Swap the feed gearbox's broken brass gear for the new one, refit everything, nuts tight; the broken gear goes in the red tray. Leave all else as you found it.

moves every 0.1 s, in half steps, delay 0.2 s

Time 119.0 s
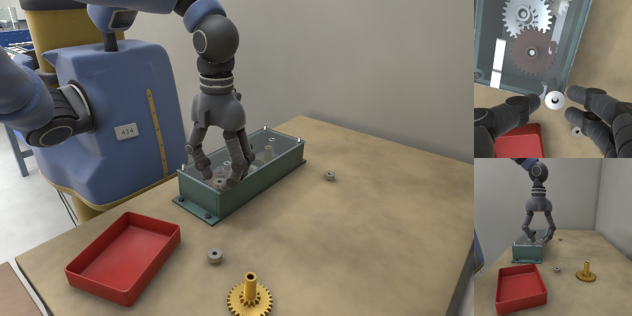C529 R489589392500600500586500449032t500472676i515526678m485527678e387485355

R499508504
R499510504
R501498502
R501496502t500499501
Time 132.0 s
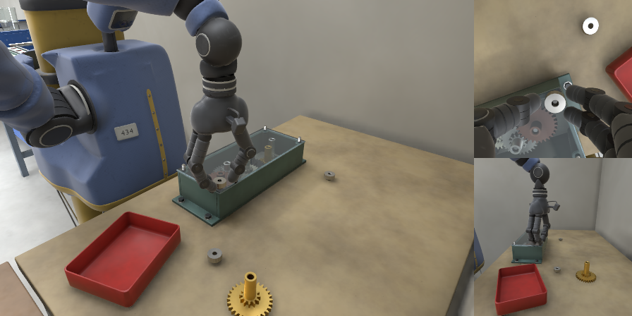C529 R491590392500600501406500467030t500473677i515525678m485525678e387481359

R500498500498598501500e502516485
R499498502498598501500
R499496502498598499500e500516485
R498498501499600498500
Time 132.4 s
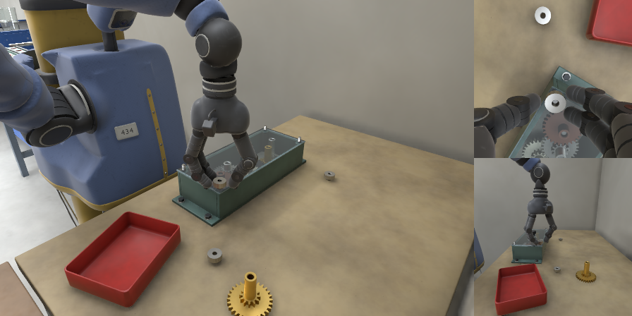C529 R491590391500600501406500535030t500473677i515525678m485525678e387484356

R498498501500600500500e500516484
R498498501500598500500
R497498503498598501500
R497498503498598501500e503516487
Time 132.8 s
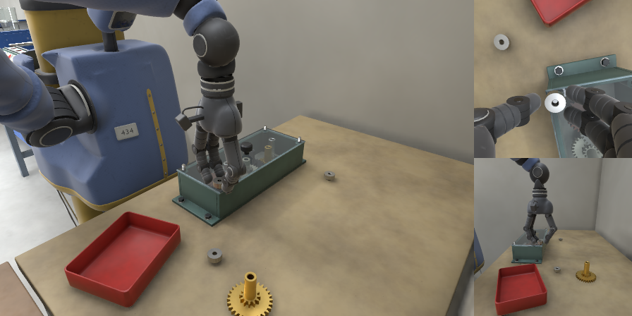C529 R490590391501600501452500588030t500473677i515525678m485525678e387487353

R497498505500600500500
R499496504500598500500e501512489
R499498502500596500500
R499498504498594501500e500498500
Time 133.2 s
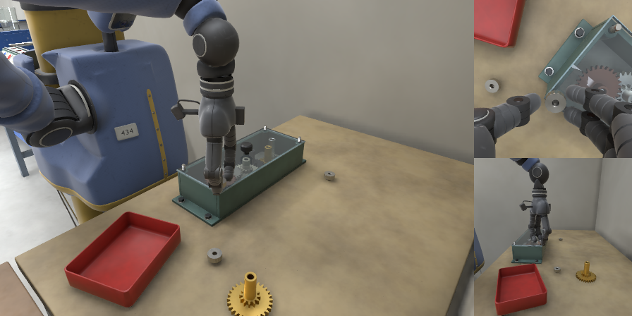C529 R490590391501600500513500599030t500473677i515525678m485525678e388490351

R497500505498592501500e493484512
R497496505498594499500e494488508
R499496504499598498500t500506500i500495500m500494500
R499500504500600500500e505516486
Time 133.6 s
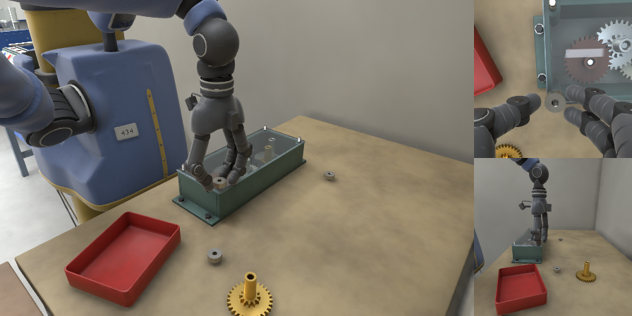C529 R489590391500600499579500561030t500473677i515525678m485525678e388489352

R501502504500596500500t500506500i500495500m500494500
R502500506500566500500t500505500i500495500m500495500
R499498504500528500500t500504499i500498500m500497499
Rt500508496i500496498m500494497
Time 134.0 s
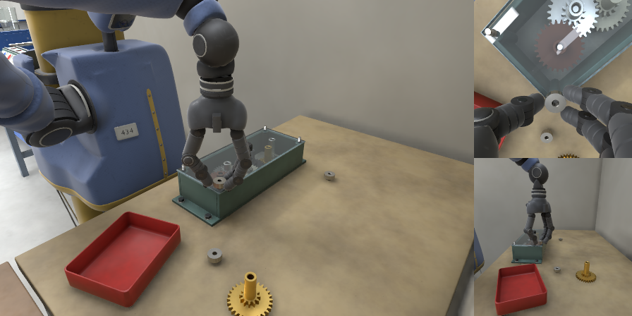C529 R489590392500600499600500504021t500478677i515522678m485521679e389490350

Rt500512495i500493497m500491496
R501498502500498500500i500492497m500490496
R501498502500468500500m500490497e495494503
R501496502500430500500t500511496
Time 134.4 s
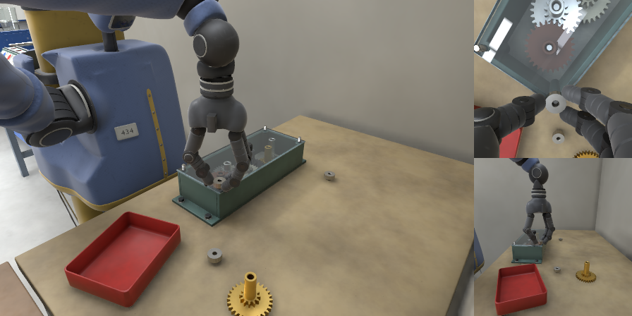C529 R489590392500600500599500483018t500480676i515520678m485520678e389491350

R501496502500406500500i500492498e492488508
R500498500500400500500
R501496502500400500500e492490508
R502496501500400500500
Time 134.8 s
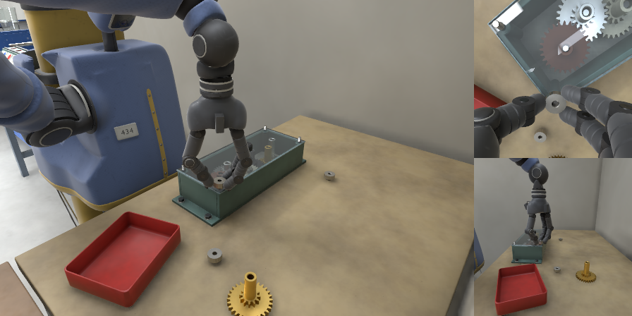C529 R489590392500600500599500515017t500480676i515519678m485519678e388489351

R502496501500400500500e494488510
R502498501500402500500
R502496501500402500500e497488511
R502496501501400502500
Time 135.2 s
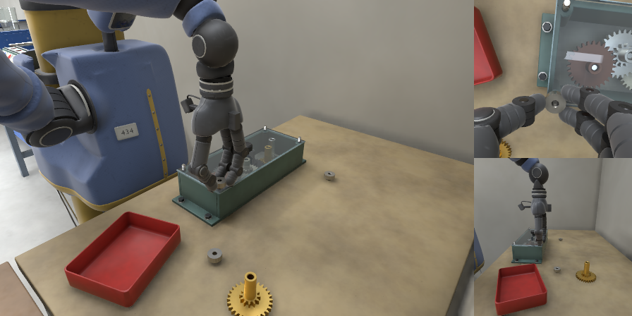C529 R490590391501600500557500582017t500480676i515519678m485519678e387487353

R503498503500400500500e497488513
R503498503500400500500
R501496504500402500500e495488512
R503498503500400500500
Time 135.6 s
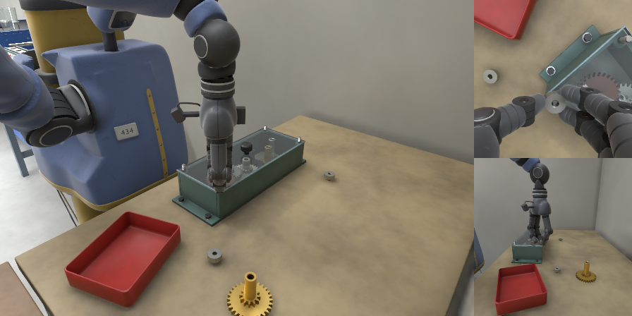C529 R490590391500600500488500599017t500480676i515519678m485519678e387484356

R501496504500400500500e497486513
R501496504500402500500
R502498506500402500500e498484515
R502496506500400500500
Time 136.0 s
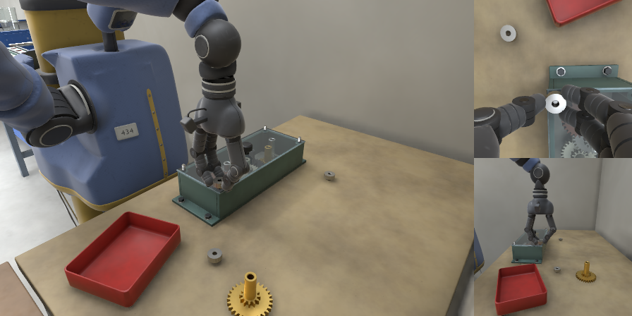C529 R490590391500600501425500567017t500480676i515519678m485519678e386481359

R500496506500400500500e496484517
R499498504500400500500
R499496504500400500500e496486517
R499496504500402500500
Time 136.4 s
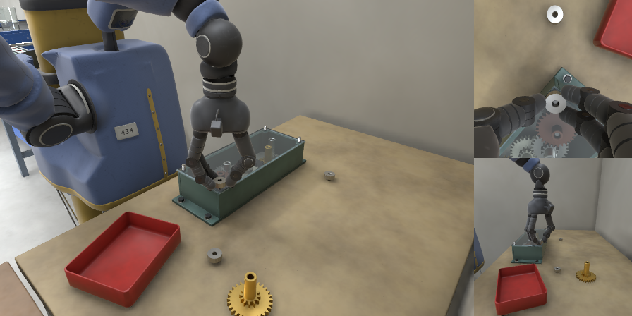C529 R491590392500600501400500501017t500480676i515519678m485519678e386477363

R499496504500400500500e497484519
R499496504500400500500
R497496505501400502500e497482521
R497498503501402502500
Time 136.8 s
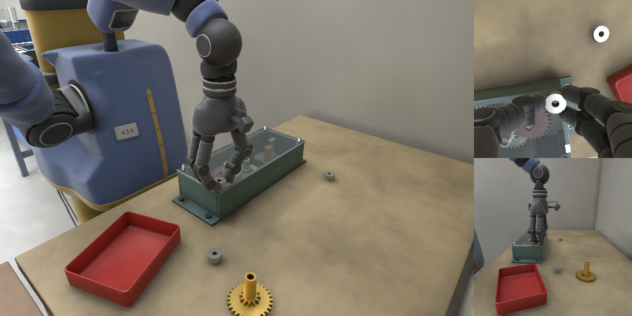C529 R491590392500600500424500435017t500480676i515519678m485519678e385474367

R499496502500402500500e495484522
R499496502502400499500
R496496501502400499500e496484524
R498496501500406500500t500509497i500494498m500493498
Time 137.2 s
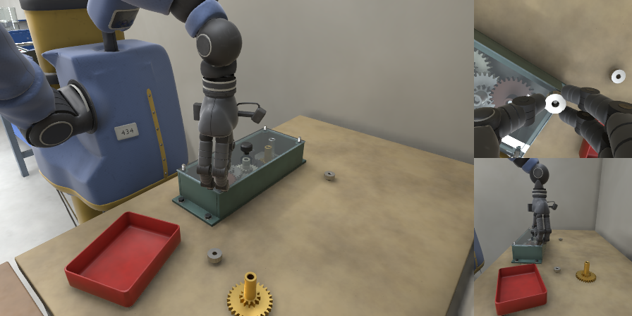C529 R490590393499600500485500401017t500480676i515519678m485519678e385470372

R499496502500440500500t500504499i500498499m500497499e500494506
R501496502500482500500t500499500i500501500m500501500e503514481
R501498502500534500500t500498500i500502500m500502500e509548438
R501496504500574500500t500497500i500503500m500503500e511558429
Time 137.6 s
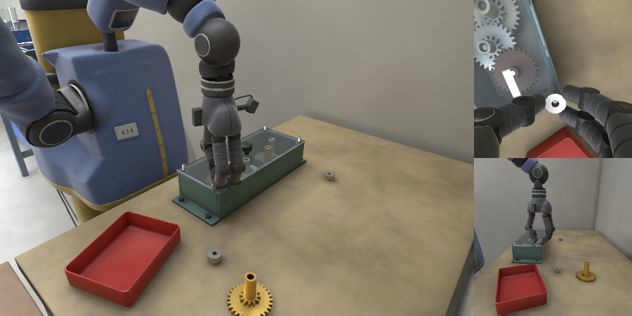C529 R490590393500600500546500411017t500480677i515520678m485519679e384467376

R502496501500594500500t500496500i500504500m500504500
R503496503498600501500t500495500i500504500m500505500
R503496505498600501500t500497500
R503498503498600501500e507518480
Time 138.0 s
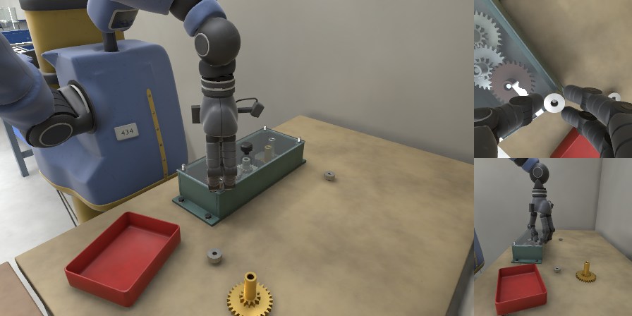C529 R490590392500600501505501400024t500476677i515523678m485522679e385475365

R502498499500598500500m500500499
R500498500500598500500e503518481
R500500500498598501500
R502498501498598501500e502508493
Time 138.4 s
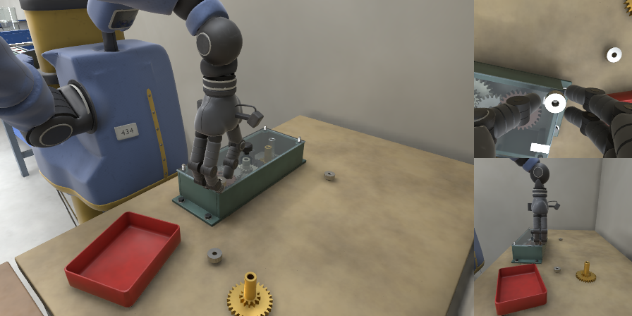C529 R490590392500600501438500422030t500473677i515525678m485526679e386479361

R502498501498594499500e499504496
R501496502498592499500
R498498501500594500500e500516484
R500500500500598500500
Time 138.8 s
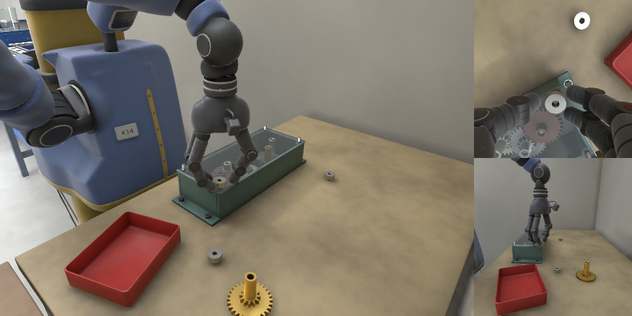C529 R491590392500600501404500472030t500473677i515525678m485525678e387481359

R498498501500600500500
R498498501498600501500e502516483
R498498501498598501500
R499498502498598501500e503514487
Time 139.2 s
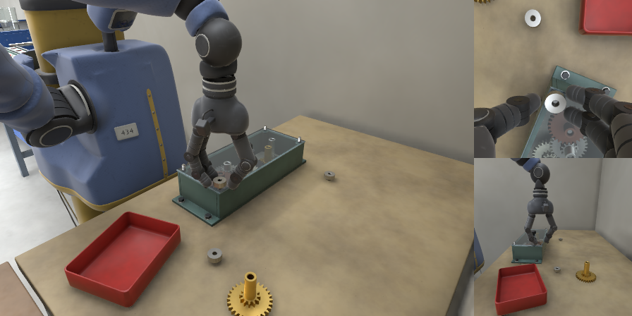C529 R491590391500600501408500540030t500473677i515525678m485525678e387484356

R499498502499600498500
R497498503499600498500e500516485
R497498503500598500500
R499498502500598500500e505514488
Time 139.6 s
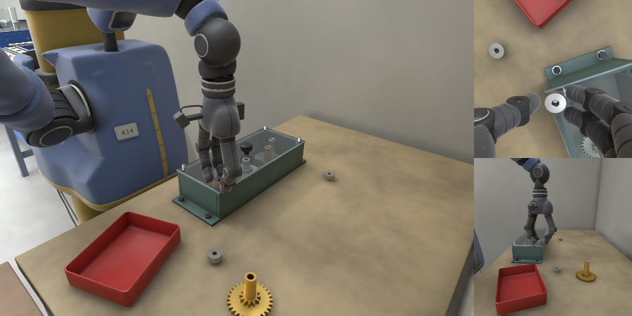C529 R490590391500600500457500591030t500473677i515525678m485525678e387487353

R499498502498600501500
R497496503498598501500
R497496505500596500500e501514489
R499500504500594500500e492488510
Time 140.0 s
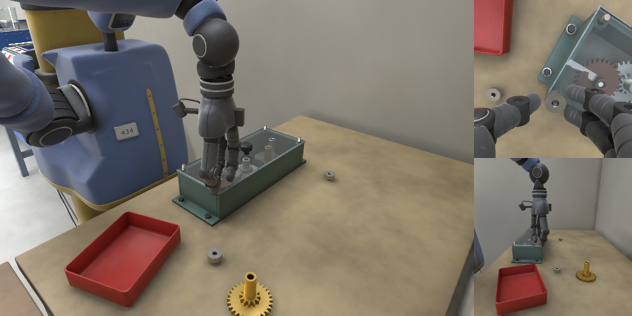C529 R490590391501600500537500593030t500473677i515525678m485525678e388490351

R499498504500592500500e493482514
R500496506498592499500t500504500i500497500m500498500
R499498504498594499500t500506500i500495500m500496500e503512489
R499502504500596500500t500506500i500495500m500496500
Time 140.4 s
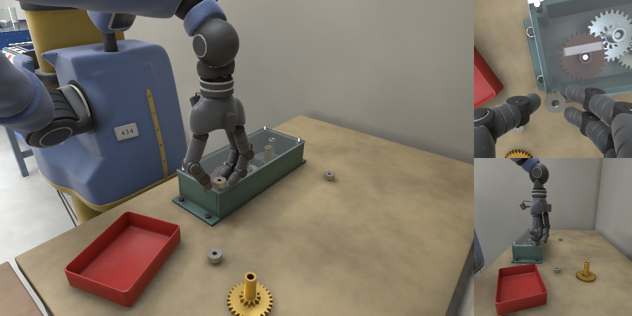C529 R489590391500600500587500549030t500473677i515525678m485525678e388488352

R499500504500578500500t500506500i500495500m500496500e504512491
R499500504500540500500t500501499i500495500m500496500
Ri500499500m500496500
Rt500505499i500497499m500499500
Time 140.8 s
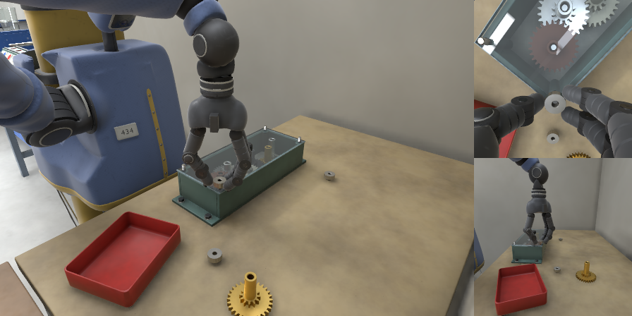C529 R489590392500600500599500487020t500479677i515521678m485521678e389491350

Rt500510497i500494497m500496498
R501498502500478500500t500513496i500492497m500493497
R500498500500440500500t500510497i500493498m500494498e495496503
R500498500500410500500i500493498
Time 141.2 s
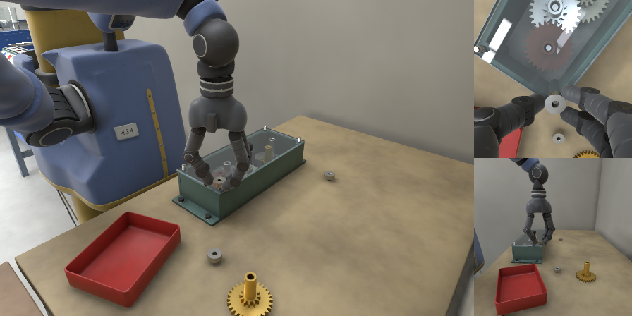C529 R489590392500600500598500482018t500480677i515520678m485521678e389490350

R502496499500400500500t500511496i500492497m500493498e494490508
R502498499500400500500t500512496i500491497
R502498501500400500500t500513495m500492497e494488510
R502498501500400500500i500491497
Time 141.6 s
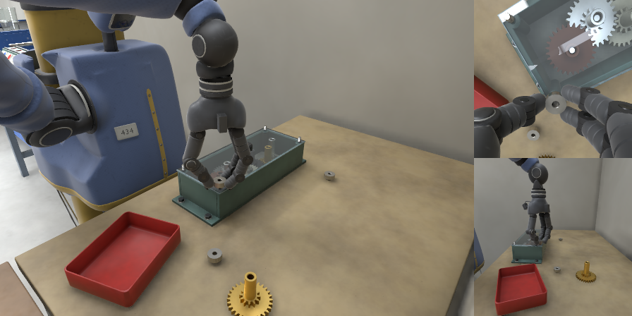C529 R489590391500600500593500536017t500480677i515520678m485520678e388489352

R503496503500400500500t500512495e495488512
R502496501500400500500
R503496503500402500500e497488511
R503498503501402502500
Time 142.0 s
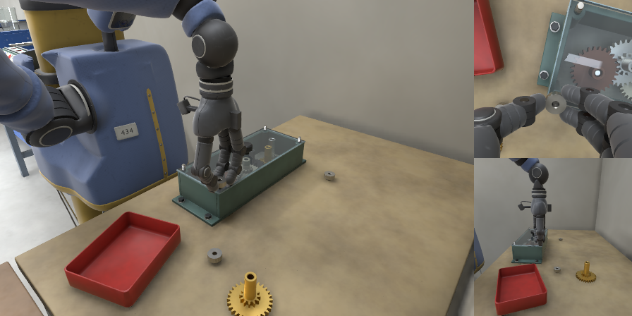C529 R489590391501600500546500589017t500480677i515519678m485520678e387486354

R503498503500400500500e499486513
R503496505500400500500
R502496506500400500500e495488514
R503498505500400500500
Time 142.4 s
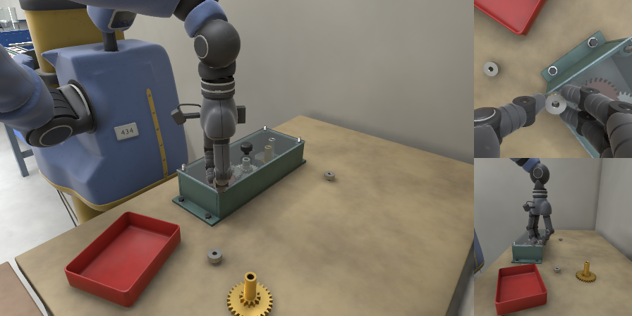C529 R490590391500600500476500597017t500480677i515519678m485520677e387483357

R502496506500400500500e495488514
R502496506500400500500
R502496506500402500500e498484515
R500496506501400502500
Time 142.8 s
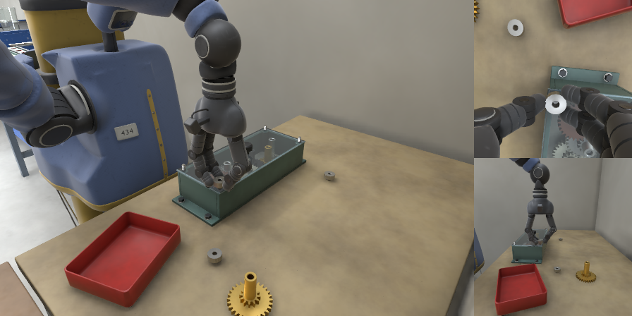C529 R491590391500600500418500557017t500480677i515519678m485520677e386480360

R500496506501400502500e496484517
R499496504502400499500
R497496505502402499500e494484518
R497496505500402500500
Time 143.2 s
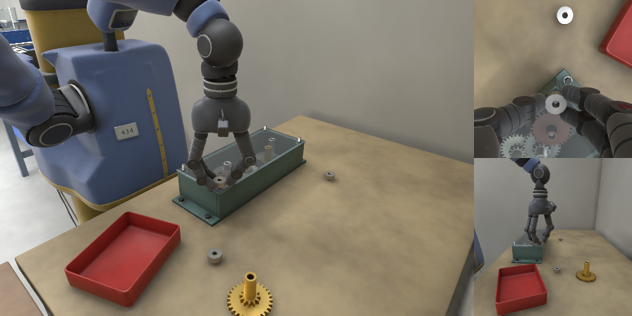C529 R491590392500600500401500488017t500481676i515519678m485520677e386476364

R497496505500400500500
R497496505500400500500e497484519
R497496503500402500500
R497496503500402500500e496482524
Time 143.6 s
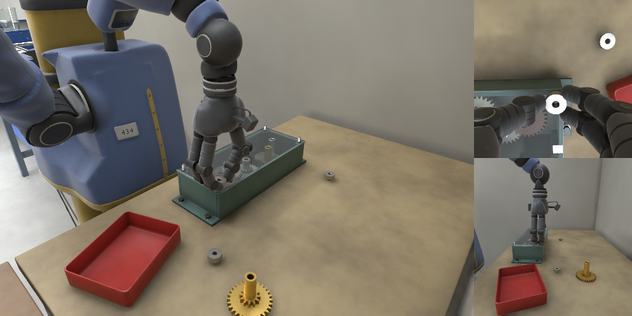C529 R491590392500600501434500425017t500480677i515519678m485520677e385473368

R497496503501400502500
R496496501501400502500
R498496501500400500500t500511496e495484522
R498496501500426500500t500505498i500496499m500496499
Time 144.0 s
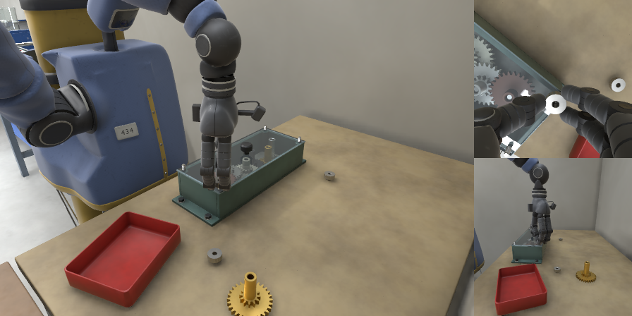C529 R490590393499600500499500400017t500480676i515519678m485520677e384469373

Rt500501500i500501500m500501500e498506494
R501496502500520500500t500498500i500502500m500502500e505540447
R501496502500566500500t500497500i500503500m500503500e507558424
R502496501500592500500t500496500i500504500m500503500
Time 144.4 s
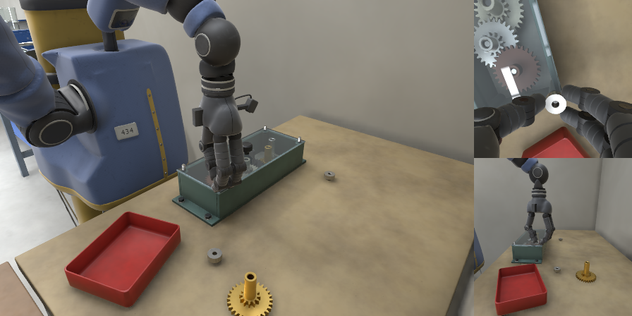C529 R490590393499600500548500412019t500479677i515520678m485521678e384467376

R503496503498598501500t500495500i500504500m500503500
R503496505498598501500t500496499
R503498503498598501500e505520478
R502500501500600500500t500499500
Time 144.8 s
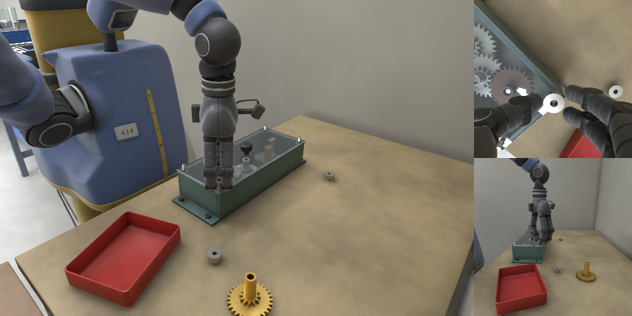C529 R490590392499600500493500400027t500475677i515524678m485524678e385476365

R502498501499598498500e503518481
R500498500498598499500t500501500
R501498502498598501500
R501498502500596500500e501510489
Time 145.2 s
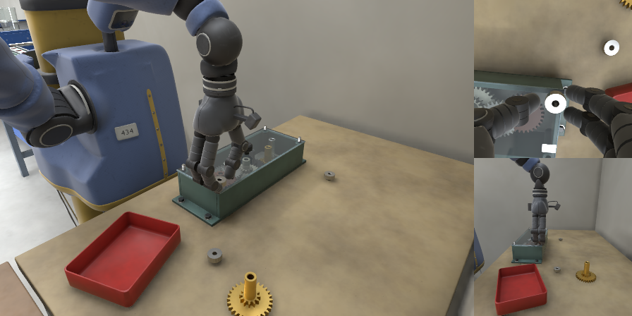C529 R491590392500600501429501429031t500472677i515525678m485525678e386479361

R502498499500592500500e498502499
R500496500498594501500
R500496500498596501500e502516485
R500498500499598498500
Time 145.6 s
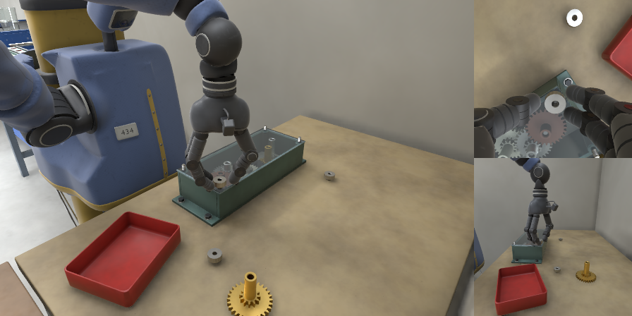C529 R491590392500600501400500491030t500473676i515525678m485525678e386481359

R498500501499600498500e499518482
R496498501500600500500
R499496502498600501500e503514487
R499498502498598501500
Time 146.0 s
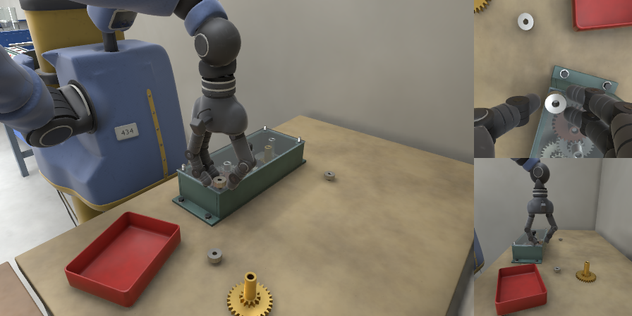C529 R491590391501600501418500558030t500473676i515525678m485525678e387484356

R499498502500598500500e503514487
R497498503500598500500
R497498503500600500500
R497498503498600501500e503516487
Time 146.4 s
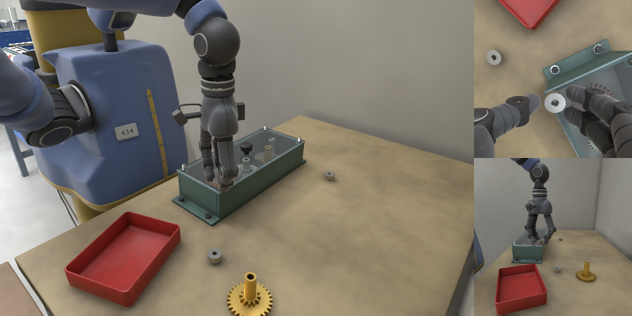C529 R490590391501600500477500597030t500473676i515525678m485525678e387487353

R499498502498598501500
R499496504498598501500e504512491
R499498504499598498500e498504494
R497498505499596498500e492486510
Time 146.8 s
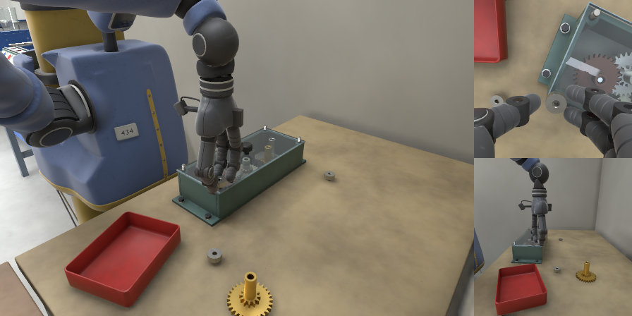C529 R489590391500600500547500588030t500473676i515525678m485525678e388490351

R497496505500592500500i500498499e494488510
R500498506500592500500t500509500i500494499m500496500
R501500504500596500500i500495500e505514488
R501502504500584500500t500505500i500496500m500496500
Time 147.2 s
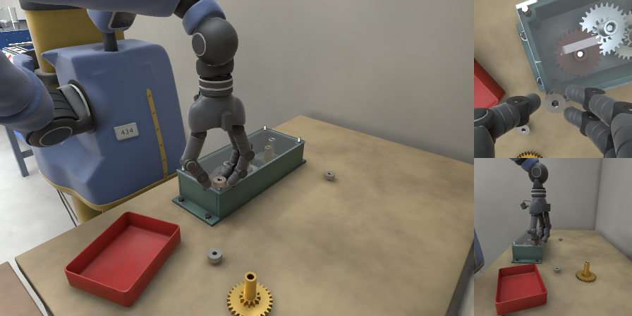C529 R489590391500600499589500545030t500473676i515525678m485525678e388488352

R499498504500548500500t500499500i500500501m500496500
Ri500501500m500496500
Rt500503499i500499500m500499500
R501498502498500501500t500507498i500495499m500497499
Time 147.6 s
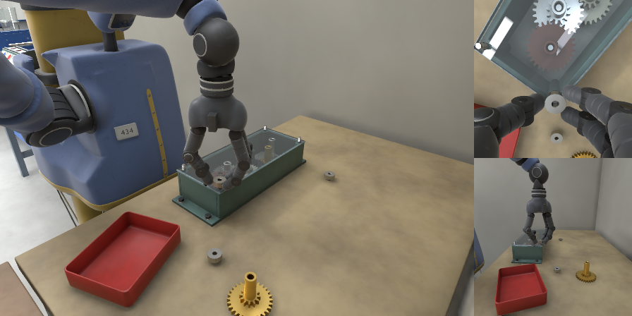C529 R489590392500600500599500484020t500478677i515521678m485521678e389490350

Rt500509497i500494498m500496498
Ri500494498m500495498
R501498502500486500500t500508497i500494498m500495498
R501498502500450500500e492496502
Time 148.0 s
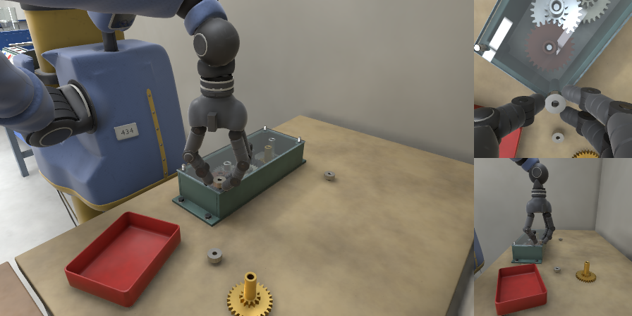C529 R489590392499600499599500483018t500479677i515520678m485520678e389490351

R501496502500418500500
R501496502500404500500t500509497i500493498m500495498e491490506
R502496499502402499500t500511496i500492497m500493498
R502496499500402500500t500512496e492490508
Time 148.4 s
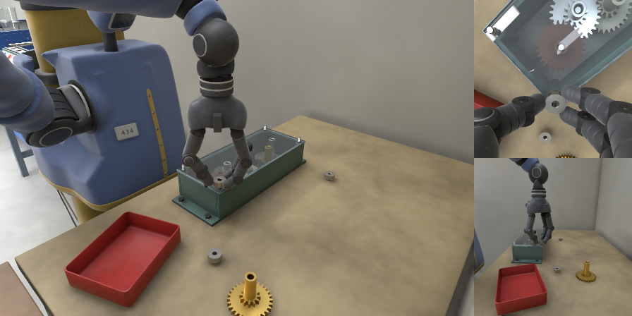C529 R489590392500600499599500515018t500480676i515520678m485520677e389489351

R502498501500402500500
R503496503500402500500t500511496e495488512
R502496501501400502500
R503496503500400500500e495486512
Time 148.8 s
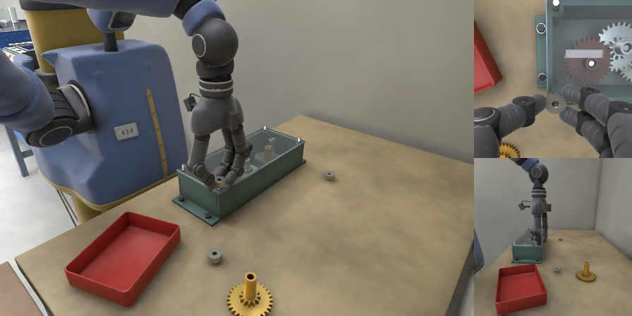C529 R489590391501600500565500576017t500480676i515519678m485519677e387487353

R503496503500398500500
R503496503500398500500e495488512
R503496503500398500500
R503496503500398500500e495486514
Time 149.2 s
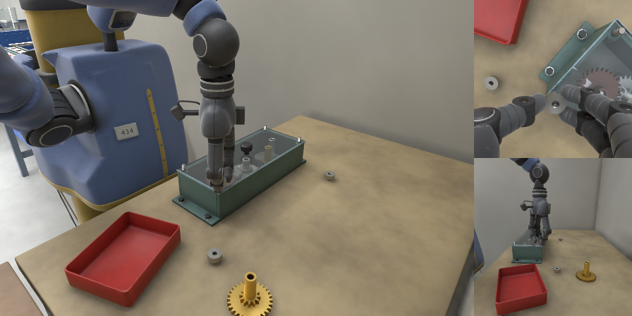C529 R490590391501600500499500600017t500480676i515519678m485519678e386484356

R502496506500398500500
R502496506500398500500e498484515
R502498506500398500500
R502496506501398502500e498484517
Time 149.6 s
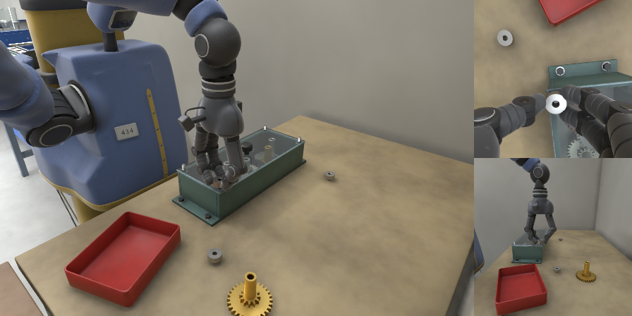C529 R491590391501600500431500573017t500480676i515520678m485519678e386480359

R500496506501398502500
R500496506500398500500e494484518
R499496504502398499500
R499496504500400500500e497484519
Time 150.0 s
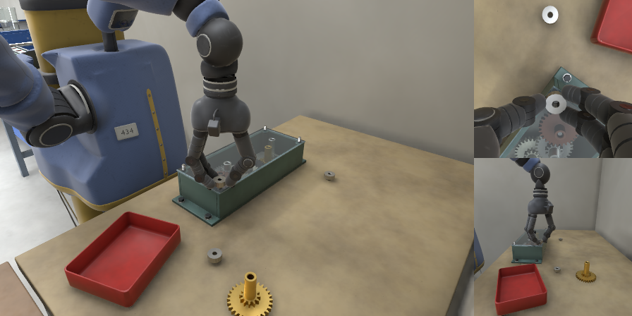C529 R491590392500600501400500508017t500480676i515520678m485519678e386477363

R499496504500398500500
R497496505500398500500e495480522
R497496503501398502500
R497494505500400500500e496482524
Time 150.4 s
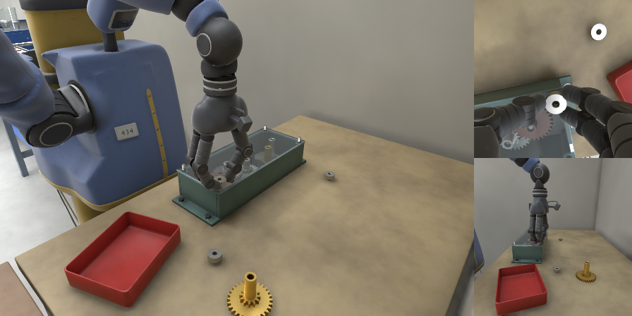C529 R491590392500600500421500439017t500481676i515520678m485520678e385473368

R497496505500400500500
R497496503500398500500e494484524
R498494501500398500500
R499494502501418502500
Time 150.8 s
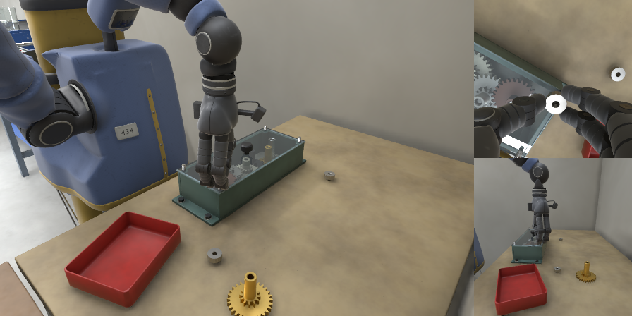C529 R490589393499600500482500402017t500481676i515520678m485520678e384469373

R499496502501456502500
R499498502500486500500
Rt500509497i500493498m500494498
R499496502t500507497i500495498m500495498
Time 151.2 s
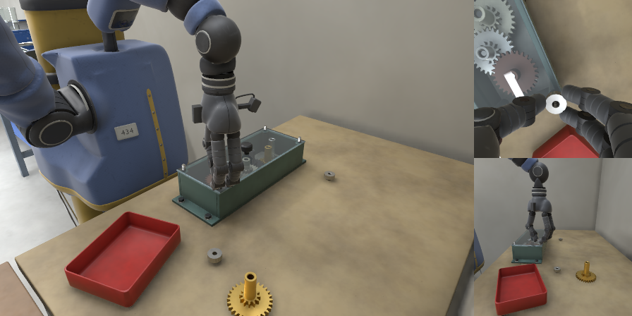C529 R490589393499600500537500407017t500481676i515520678m485520678e384466377

R501488504500504500500
R503468503500514500500e494508485
R515458494500534500500e505516478
R542460479500564500500
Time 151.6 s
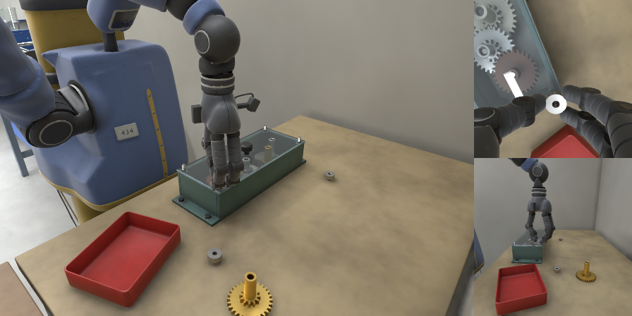C529 R490588393499600500537500407017t500480676i515520678m485520678e383466377

R567474470500586500500t500508497i500493498m500494498
R578488465498596501500t500510497i500492498m500493498
R579496463498596501500t500511496i500491497m500492497
R579498463498596499500e573528485
